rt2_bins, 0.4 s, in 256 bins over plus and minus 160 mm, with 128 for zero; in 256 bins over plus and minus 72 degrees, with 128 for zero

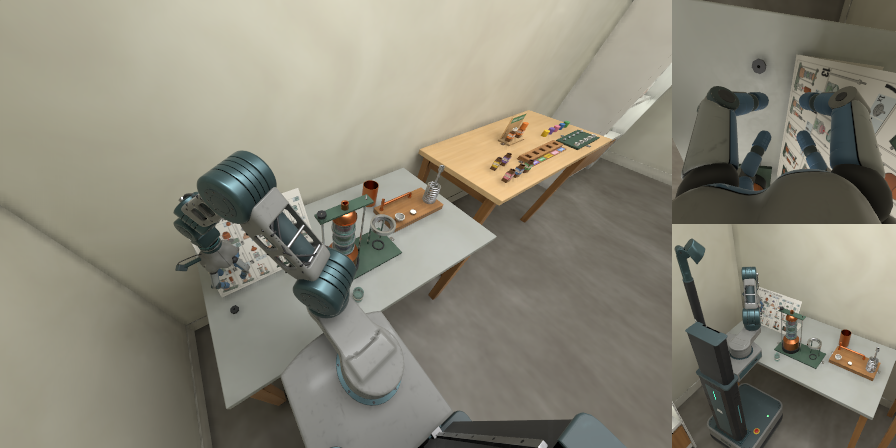R 527 237 143, -1 -1 -100, 79 -62 0, 62, tips 0 -41 157, 40 0 157, 0 40 158, -41 0 158. Base. Camera 8 123 837, 57 -34 -75, -51 -86 0

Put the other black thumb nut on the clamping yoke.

0 98 155 87 128 128 158 157 128 128 128 128 128 128 128 128 128 128 128 128 128 128 128
